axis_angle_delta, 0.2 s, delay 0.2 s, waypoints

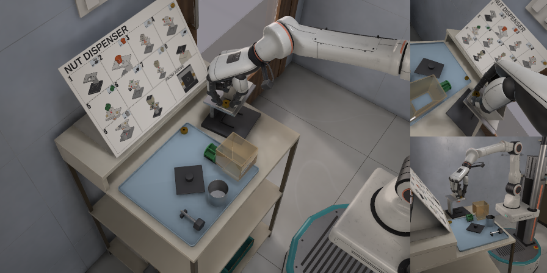R 617 158 160, 0 -3 -100, 90 44 -1, 7, tips 22 46 177, 24 85 178, 10 63 99, -14 59 88, -31 58 79. Camera 114 838 1138, 38 -45 -81, -76 -65 0

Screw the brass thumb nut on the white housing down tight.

position: 0.0 -0.1 0.1; rotation: -0.55 -0.82 0.16 0.4; gripper: 1.1; thumb: -0.1 -0.3 -0.1; index: -0.2 0.5 0.0; middle: 0.0 0.0 -0.2; ring: 0.0 0.0 0.0; little: 0.1 0.0 -0.1
